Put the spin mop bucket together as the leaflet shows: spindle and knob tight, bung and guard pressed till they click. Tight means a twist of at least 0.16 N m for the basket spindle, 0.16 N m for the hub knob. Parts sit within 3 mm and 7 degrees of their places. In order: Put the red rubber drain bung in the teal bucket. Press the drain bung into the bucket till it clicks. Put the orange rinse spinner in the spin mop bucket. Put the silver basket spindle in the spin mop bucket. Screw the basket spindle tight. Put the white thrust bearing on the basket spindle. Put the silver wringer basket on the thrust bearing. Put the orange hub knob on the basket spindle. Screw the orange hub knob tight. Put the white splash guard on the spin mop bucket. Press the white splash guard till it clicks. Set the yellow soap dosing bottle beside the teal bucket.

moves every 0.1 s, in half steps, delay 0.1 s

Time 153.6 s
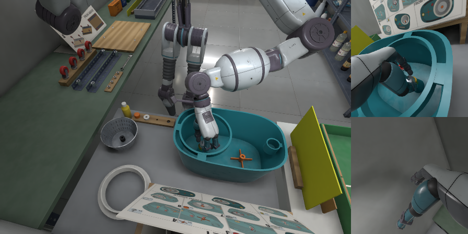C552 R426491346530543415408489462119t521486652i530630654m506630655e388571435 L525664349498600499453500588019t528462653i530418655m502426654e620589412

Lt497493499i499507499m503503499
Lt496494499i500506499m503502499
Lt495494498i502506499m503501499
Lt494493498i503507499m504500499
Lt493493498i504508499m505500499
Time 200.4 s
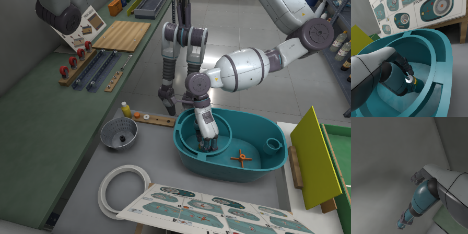C552 R426491346530543415408489462119t521486652i530630654m506630655e388571435 L525665349498600498453500588022t521463654i534422655m509420655e620589412

Lt500497499i500502499m500501499
Lt501484495i499507497m499506497
Lt503471490i498512495m499511495
Lt504467487i497516494m499514494
L500500500
Lt504469488
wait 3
L500502500
L500506500
L500510500
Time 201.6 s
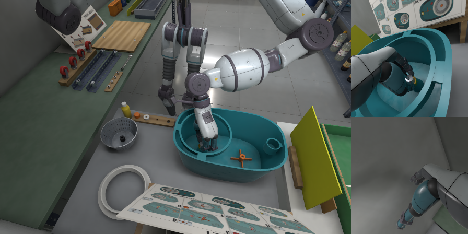C552 R426491346530543415408489462119t521486652i530630654m506630655e388571435 L525665349498600498453500588017t521460652i534423654m509422653e620589413

hold
L502512500500506500500
L502512500500516500500
L502512500502522498500
L500510500502524498500
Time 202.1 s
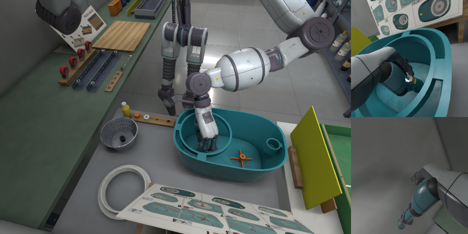C552 R426491346530543415408489462119t521486652i530630654m506630655e388571435 L525665349498600498458501591017t522460652i533423654m509422653e621588413

L500510500500524500500
L500512500500524502500
L502510500500524500500
L500510500500524500500
L500510500500524500500t500470488i498517494
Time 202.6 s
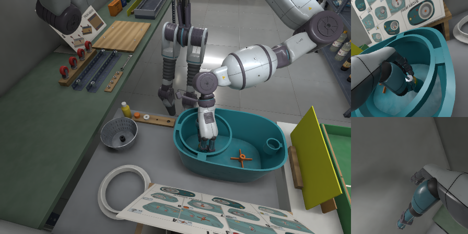C552 R426491346530543415408489462119t521486652i530630654m506630655e388571435 L525665349498600498478502597017t524460652i533423654m509422653e626584414

L500510500500524500500
L500510500500524500500
L500510498502524500500
L500510498502518500500
Lt497471489
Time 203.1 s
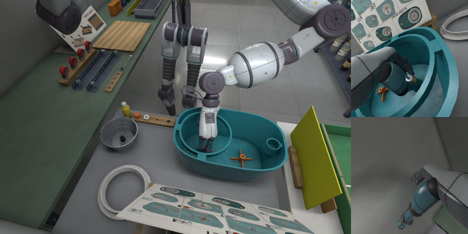C552 R426491346530543415408489462119t521486652i530630654m506630655e388571435 L525666349499600498498502600016t525459652i535423654m508423653e630579415

hold
hold
L500502498500500500500
hold
hold
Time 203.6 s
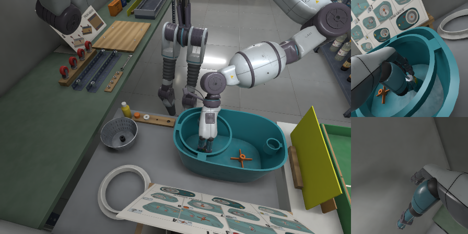C552 R426491346530543415408489462119t521486652i530630654m506630655e388571435 L525665349499600499500501600016t525459652i535423654m508423653e631579415

Lt496471489m500512496
L500500500500500500500
hold
Lt495471489m500512495
hold
Lt496476492i497513496m500510496
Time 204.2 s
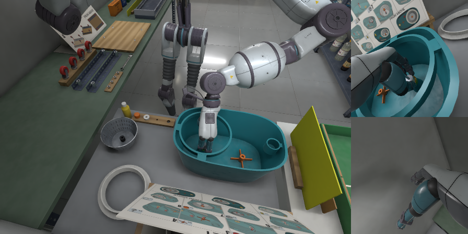C552 R426491346530543415408489462119t521486652i530630654m506630655e388571435 L525665349499600499500501600018t525460653i535422655m508422654e630579415

Lt498491498i499505499m500504499
Lt500501500i500499500m501500500
Lm500499500
hold
Lt499500500i500499500m500499500
Lt499502500i500498500m500498500
Lt499507500i500494500m500494500
Lt497508500i499494500m501492500
Lt497505500i499496500m501495500
Lm501500500
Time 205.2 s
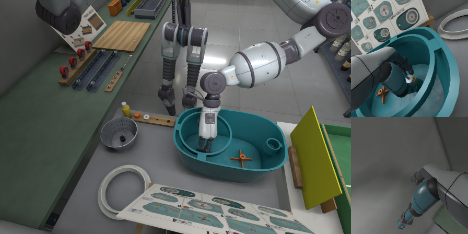C552 R426491346530543415408489462119t521486652i530630654m506630655e388571435 L525665349499600499500501600031t524467653i535416654m508415654e631579415

hold
hold
L500476500
L500450500
L500424498
L500414500
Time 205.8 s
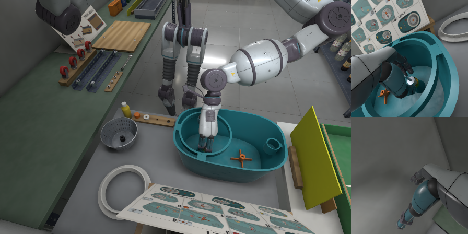C552 R426491346530543415408489462119t521486652i530630654m506630655e388571435 L525660349499600498500502600034t522469653i534415654m509415654e632577415

L500404500e514458489
L500406500e512458489
L498422500e508468490
L500444500
L500472500
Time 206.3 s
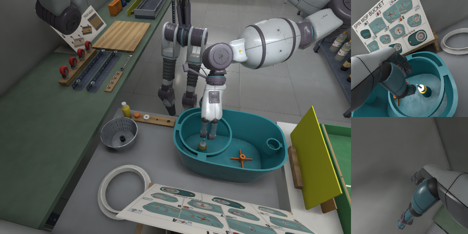C552 R426491346530543415408489462119t521486652i530630654m506630655e388571435 L525635349499600498500502600034t522469653i534415654m509415654e636566413

hold
hold
hold
hold
Lt500505501i499493502m499504498
Lt499518503i496479503m498520484
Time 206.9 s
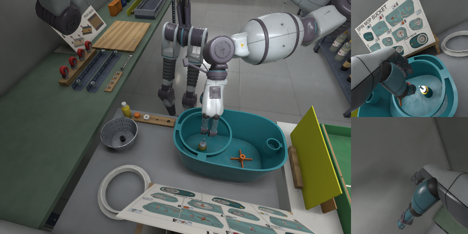C552 R426491346530543415408489462119t521486652i530630654m506630655e388571435 L525633349499600499500501600034t522469653i534415654m509415654e636566413

Lt500532502i492466501m498528463
Lt500536498i493466497m500523450
Lt501527496i493477495m501510459
Lt500515496i494489496m501503480
Li496496498m501501492
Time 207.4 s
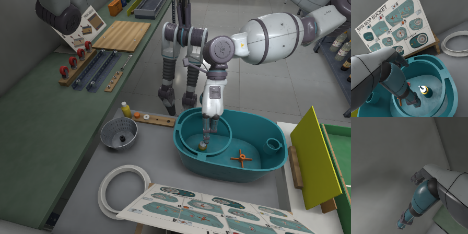C552 R426491346530543415408489462119t521486652i530630654m506630655e388571435 L525633349499600499500501600078t521508654i526374654m508445602e636566413

Lm500500496
hold
hold
hold
hold
L498498500500510500500t500493502i500509502
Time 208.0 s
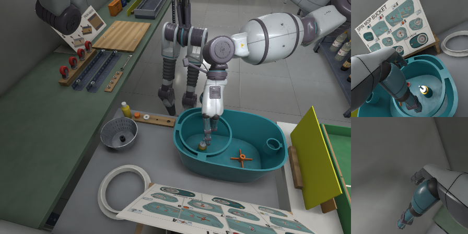C552 R426491346530543415408489462119t521486652i530630654m506630655e388571435 L525633349499600499500501600086t521514652i522370652m508445593e636566413

L497496503500520500500t500489502i500512502
L486492511500530500500t500487502i500514502
L470492523502534500500t500488500i500511500
L445494539502534500500t500490500i500511500
L424496553500532500500t500491500i500511499
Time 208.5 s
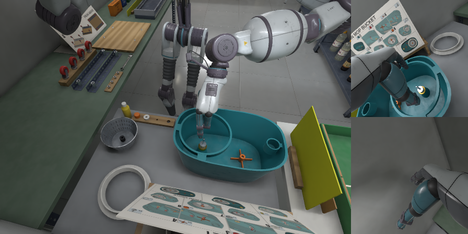C552 R427491346530543415408489462119t521486652i530630654m506630655e388571435 L521632352499600499523501597061t521498654i522388655m508445593e637563413

L413498560500524500500t500491499i500511493e460536474
L409498563500518500500t500491496i501510488e449542470
L410498565500516500500t501490489i502509483e442548470
L410500565500514500500t502490484i503508487e436552471
L412502564502514500500t502492484i501503493e430554470
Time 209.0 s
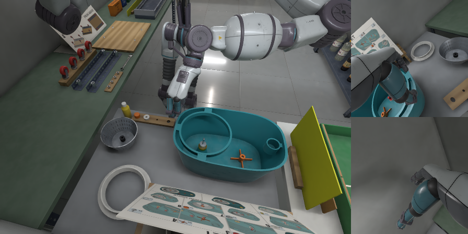C552 R426491346530543415408489462119t521486652i530630654m506630655e388571435 L495632371499600499543501590034t523481643i524407637m508445593e622576405

L409498563500514500500i501504498e424552471
L410504565500516500500t500495496e421552474
L411508562500516500500t500496499e420550479
L417524559502520500500e427546485
L424540553500522500500i500501500e437542491
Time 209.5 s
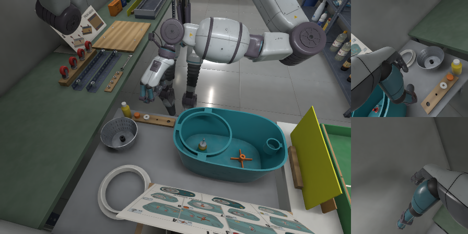C552 R426491346530543415408489462119t521486652i530630654m506630655e388571435 L472634387500600500556501583025t524473634i525411635m508445593e602589399

L438558546500526500500i499500500
L450574535500528500500t500498499i500502499m500500499
L468584523500528502500t500499500i500501500m501500500
L483588514502526502500i500500501
L493576506500520502500i500499501e508506509
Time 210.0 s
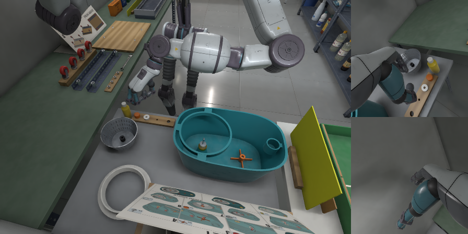C552 R426491346530543415408489462119t521486652i530630654m506630655e388571435 L460653396501600500574500567023t524472633i525412635m509446593e594598401

L498560500500516502500e507500505
L502534498
hold
L502502500
L502500500500500500500
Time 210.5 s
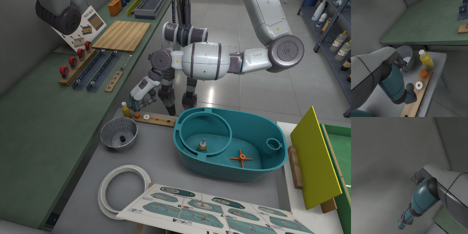C552 R426491346530543415408489462119t521486652i530630654m506630655e388571435 L459661396500600500579500562023t524472634i525412636m509446593e595598402

L502504500
L500522498
L498544500
L498558500
L500560498
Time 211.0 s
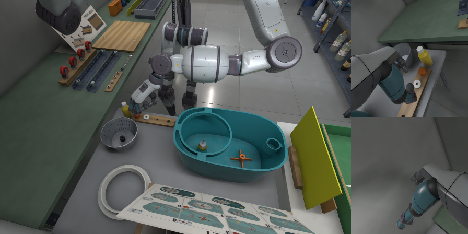C552 R426491346530543415408489462119t521486652i530630654m506630655e388571435 L459669396500600500579500561023t524472634i525412636m509446593e595601404

L500556500
L500550500e496514511
L500542500e498510509
L502534500e498510509
L500520500e499506506
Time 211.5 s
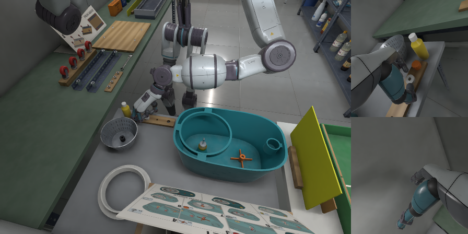C552 R426491346530543415408489462119t521486652i530630654m506630655e388571435 L459681396500600500579500562023t524472634i525412636m509446593e594604407

hold
L500500500
hold
Lt500498500i500502500
Lt500495500i500505500
hold
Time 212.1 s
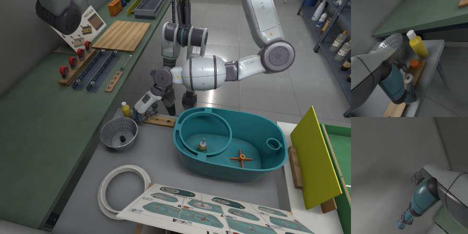C552 R426491346530543415408489462119t521486652i530630654m506630655e388571435 L459682396500600500579500562022t524471634i525412635m509446593e594605407

Li501505500
Li501505500
Lt500499500i501505500
Lt500498500i500505500
Lt500501499i500501499
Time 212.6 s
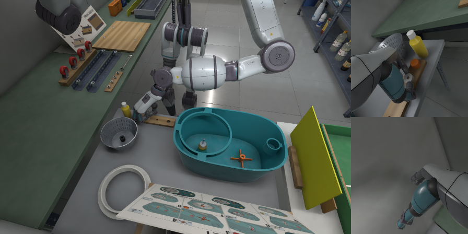C552 R426491346530543415408489462119t521486652i530630654m506630655e388571435 L459682396500600500579500562014t524467634i526420636m509446593e593605407

Lt500498498i500502498m500500497
Lt501498498m500501496
Lt501496499i501503499
Lm500500496
Lm500500496
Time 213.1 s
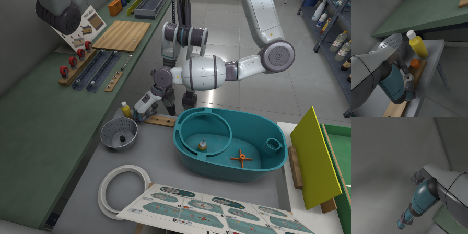C552 R426491346530543415408489462119t521486652i530630654m506630655e388571435 L459682396500600500579500562012t525466633i526421635m509446589e593605407

Lt500498499m500500496
Lm500500496
L500498500
L500490500m500500497
L500482500m500499497
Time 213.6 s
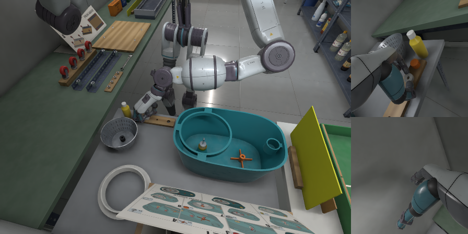C552 R426491346530543415408489462119t521486652i530630654m506630655e388571435 L459682396500600500579500562012t525465633i527421635m509446583e594605407

L500474500500498500500
L500464500500496500500
L502442498500494500500
L505422495500490500500e506480482
L510404492500486500500e508474480
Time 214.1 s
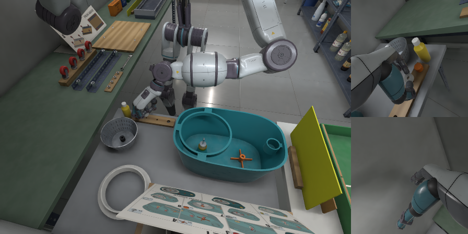C552 R426491346530543415408489462119t521486652i530630654m506630655e388571435 L460671395500600500577500564012t525465633i527421635m509445581e595602405

L518398488500482500500e510470479
L532398477500482498500
L545408470502482498500
L559422459502482500500
L571434450500482500500e558446496
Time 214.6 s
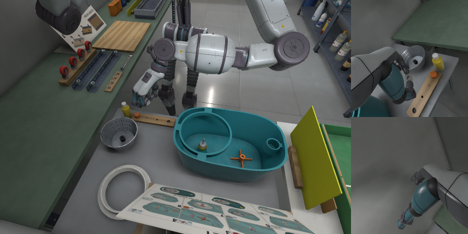C552 R426491346530543415408489462119t521486652i530630654m506630655e388571435 L467645390499600500566501575012t525465633i527421635m509445581e603592402

L582452443500484498500e568442502
L585468439502484498500e572442509
L588482436502486500500e574442519
L588490436500488500500e573442525
L591498437500488498500e569444528
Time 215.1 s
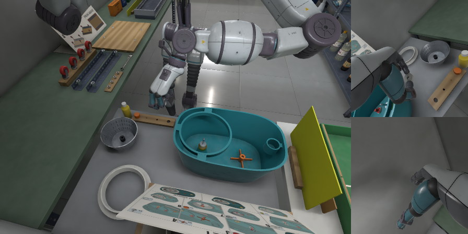C552 R426491346530543415408489462119t521486652i530630654m506630655e388571435 L489636374500600500554500584012t525465633i527421635m509445581e622577405

L590500435500488498500
L590500435500490500500
L591504437500490500500
L589510438500486500500
L581524441500480500500
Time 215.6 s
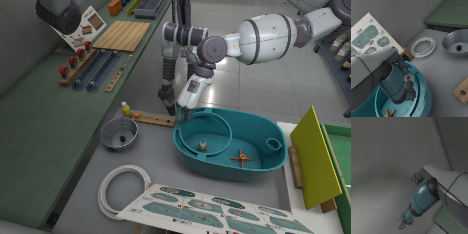C552 R426491346530543415408489462119t521486652i530630654m506630655e388571435 L513636357500600500545500589012t525465633i527421635m509445581e637564413

L564546453500474500500e515492513
L544564468500470500500
L523566483498474500500
L507554494498480498500
L500530502500488498500
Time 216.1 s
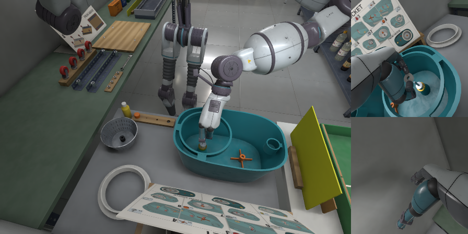C552 R426491345530543415408489462119t521486652i530630654m506630655e388571435 L526649348499600501525500597012t525465633i527421635m509445581e637567415

L498510502
hold
hold
hold
L498504500498500498500
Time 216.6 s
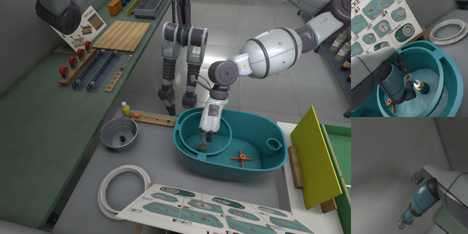C552 R426491346530543415408489462119t521486652i530630654m506630655e388571435 L526652348500600501521499598012t525465633i527421635m509445581e636568415

L498508500
L498512500498500498500
L500510500498500498500
L500510500
L500510500
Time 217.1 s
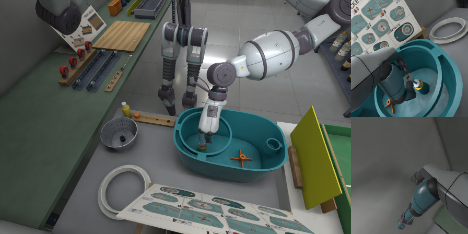C552 R426491346530543415408489462119t521486652i530630654m506630655e388571435 L526654348502600499521501598012t525465633i527421635m509445581e636570415

L500512500
L500512500
L500512500
L500510500
L500510500
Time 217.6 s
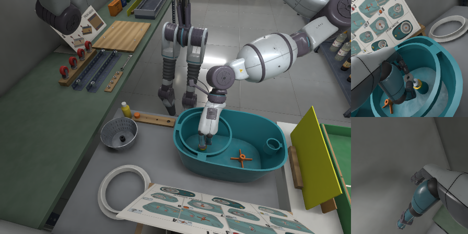C552 R426491346530543415408489462119t521486652i530630654m506630655e388571435 L526657348502600499521501598012t525465633i527421635m509445581e635572415

L500512500
L500512500
L500512500
L500512500
L500512500
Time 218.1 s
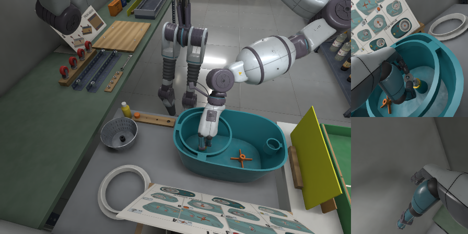C552 R426491346530543415408489462119t521486652i530630654m506630655e388571435 L526660348502600499521501598012t525465633i527421635m509445581e634573416

L500510500
L500510500
L498510500
L498510500
L500512500
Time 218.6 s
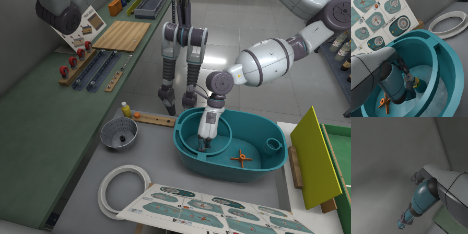C552 R426491346530543415408489462119t521486652i530630654m506630655e388571435 L526663348502600499521501598012t524465633i527421635m509445581e634574416

L500512500
L500512500
L500512500
L500512500
L500510500
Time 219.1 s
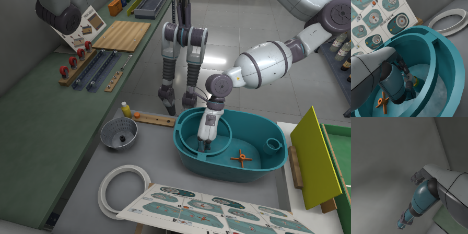C552 R426491346530543415408489462119t521486652i530630654m506630655e388571435 L526666348502600499521501598012t524465633i527421635m509445581e633576416

L500500500
hold
hold
hold
hold
hold
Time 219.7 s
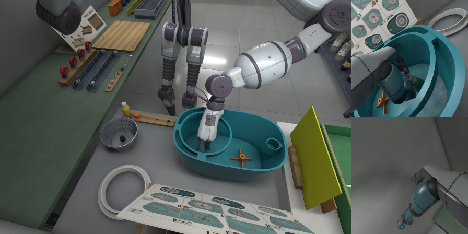C552 R426491346530543415408489462119t521486652i530630654m506630655e388571435 L526666348501600499521501598012t524465633i526420635m509445581e633576416

Lt500499500i500504499
Lt500499500i500502500
Lt500501500i500499500
hold
Lt500501500
Lt500501500i500499500
Lt500503500i500497500
Lt500504500i500496500
Lm500500501
Lt500501500i499498500m500501506
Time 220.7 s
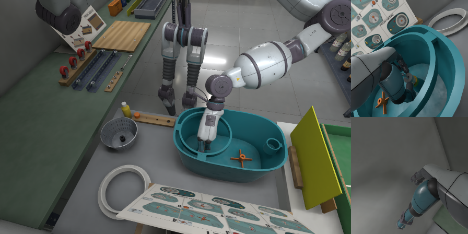C552 R426491346530543415408489462119t521486652i530630654m506630655e388571435 L526666348502600499521501598019t524470633i526415635m509445581e633576416

Lm500501509
Lm500501509
Lm499500506
hold
Lm500499502
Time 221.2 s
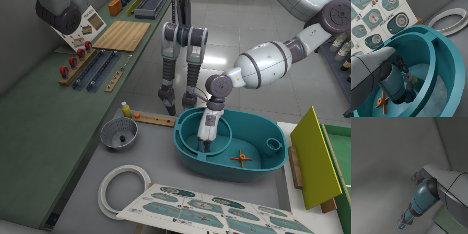C552 R426491346530543415408489462119t521486652i530630654m506630655e388571435 L526666348502600499521501598019t524470633i525415635m508446592e633576416

L500498500
L500480500
L500454500
L500428500
L500414502
L500404502
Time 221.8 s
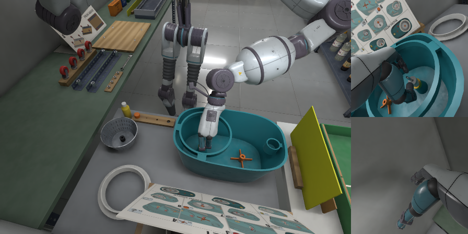C552 R426491346530543415408489462119t521486652i530630654m506630655e388571435 L526655348501600498521501598019t524470633i525415635m509445593e636571416

L500400500e514454491
L498416500
L500436500
L500466500
L500486498
